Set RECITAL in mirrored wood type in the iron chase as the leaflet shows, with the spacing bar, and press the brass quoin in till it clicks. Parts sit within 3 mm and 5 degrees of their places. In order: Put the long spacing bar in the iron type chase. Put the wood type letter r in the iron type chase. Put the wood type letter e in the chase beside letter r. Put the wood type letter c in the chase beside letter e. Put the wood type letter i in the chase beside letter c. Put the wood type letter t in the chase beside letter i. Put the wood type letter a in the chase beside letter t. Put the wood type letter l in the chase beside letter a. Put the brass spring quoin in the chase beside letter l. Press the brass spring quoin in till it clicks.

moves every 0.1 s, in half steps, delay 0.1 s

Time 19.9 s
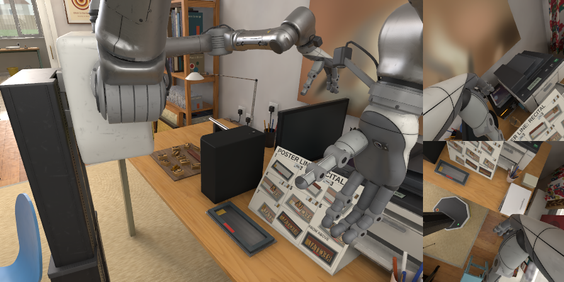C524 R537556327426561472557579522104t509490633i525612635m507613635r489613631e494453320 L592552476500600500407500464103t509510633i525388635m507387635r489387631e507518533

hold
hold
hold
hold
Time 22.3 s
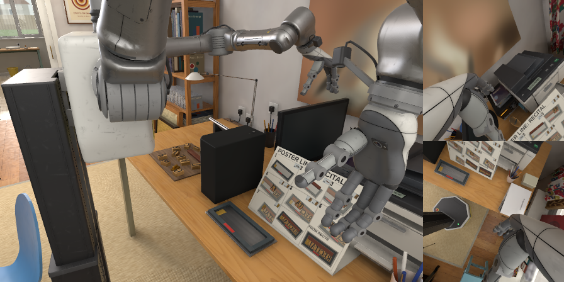C524 R537556327426561472557579522104t509490633i525612635m507613635r489613631e494453319 L592552476500600500407500464103t509510633i525388635m507387635r489387631e508518533

hold
hold
hold
hold
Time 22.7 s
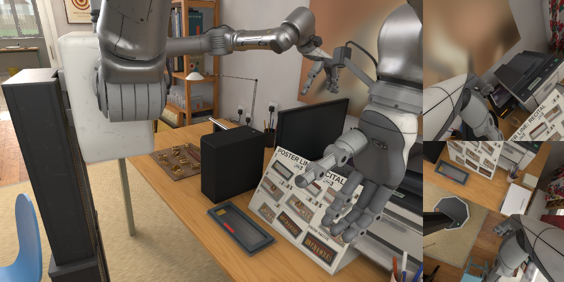C524 R537556327426561472557579522104t509490633i525612635m507613635r489613631e494453319 L592552476500600500407500464103t509510633i525388635m507387635r489387631e508518533

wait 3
Lr499517501
Lr499546491
Li501500500r500565460
Lr501547443
Lr502519454
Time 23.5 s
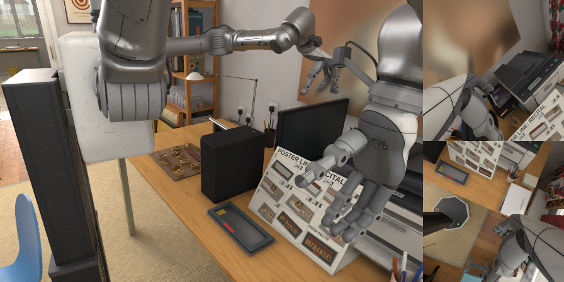C524 R537556328426561472557579522104t509490633i525612635m507613635r489613631e494453319 L592552476500600500407500464103t509510633i525388635m507387635r488438618e508518533

hold
Lr500500494
Lt500497501i500502501m500501500r500500498
L484504512t501494501i500505501m500505500
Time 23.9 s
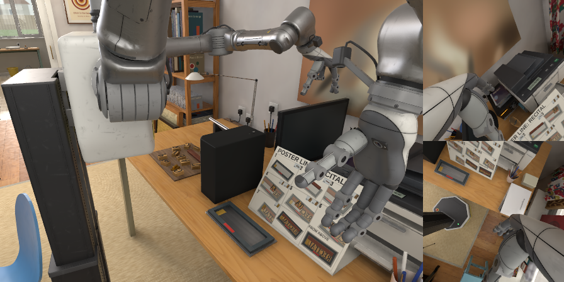C524 R537556328426561472557579522104t509490633i525612635m507613635r489613631e494453319 L592552476500600500407500464103t509510633i526388635m507387635r489456572e508518533

L468508525t501491501i500508501m500508500
L449514542t502490500i500508499m500510500
L431518556500498500500t502491499i500503498m500510500
L419522566t501491500i500502498m500510500
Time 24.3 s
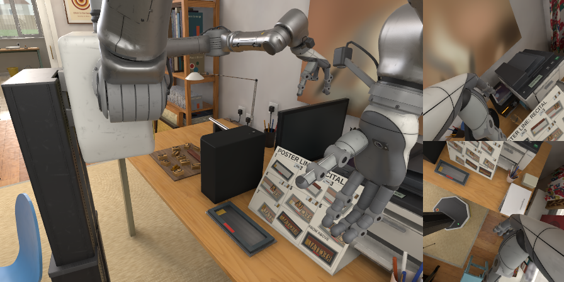C524 R537556327426561472557579522104t509490633i525612635m507613635r489613631e494453319 L584554482500600500407500463084t511499634i525400637m506397635r489456571e501521543

L415524571t501491500i500503499m500511500e434510571
L413528572499498503500t502490500i500507500m500511500e426508571
L413528572499496503500t502490500i500510500m500511500e422508567
L415530571t502490500i500510500m500510500e417508563
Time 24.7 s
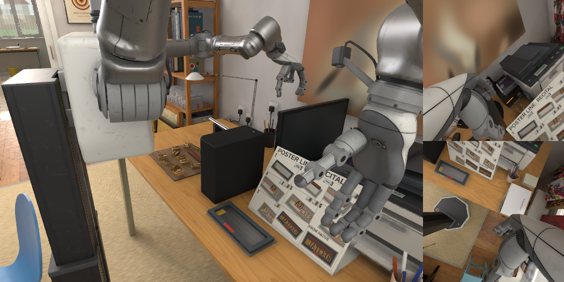C524 R537556328426561472557579522104t509490633i525612635m507613635r489613631e494453319 L567559497501600500408501462062t512487634i525405636m506411635r489456571e484524558

L416534573501498502500t501491500i500510500m500505500e410504560
L417534574501496502500t500498500i500510500m500505500e407502555
L419538573t500498500i500505500m500504500
L420542572498498501500t500498500i500505500
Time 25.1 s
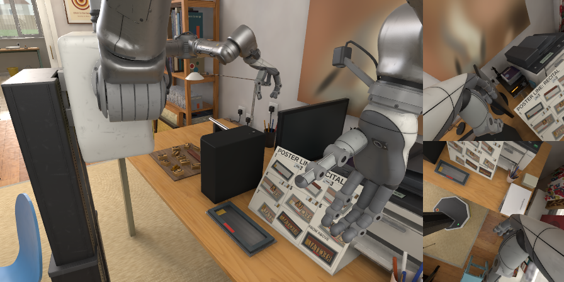C524 R537556328426561472557579522104t509490633i525612635m507613635r489613631e494453319 L550566512501600500408501460043t514479634i525418636m506420635r489456571e464526571

L423544573498498501500t500493499i500504499m500503499
L426548573t500501500i500501500m501500500
L428550572501496502500t500498500i500502500m500501500
L429556571t500502500i500500501m500499500
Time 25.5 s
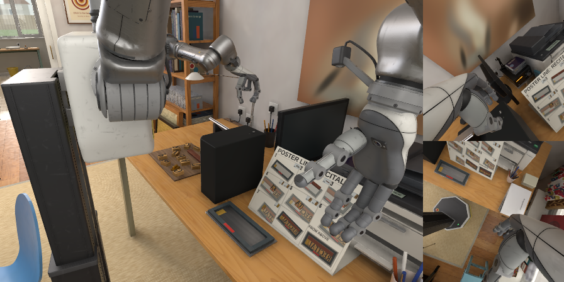C524 R537556328426561472557579522104t509490633i525612635m507613635r489613631e494453319 L534575528501600500409500459037t514476634i525421635m507423635r489456571e440527577

L432560572i500501500
L436562571500498500500t500501500m500499500e405476504
Re501498502 L440564569500496500500
L444570569500496500500
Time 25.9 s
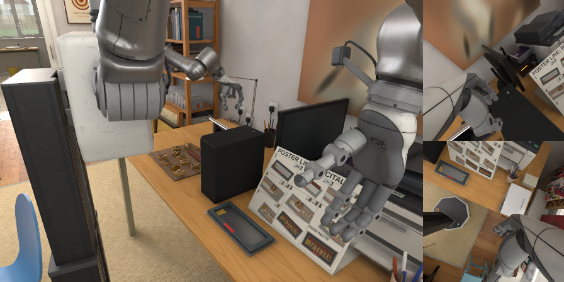C524 R537555328426561472557579522104t509490633i525612635m507613635r489613631e495453319 L520587543500600500410500457038t514477634i525423635m507422635r489456571e419524578

L447574569500496500500
L450572570
L451576569500496500500
L455580567
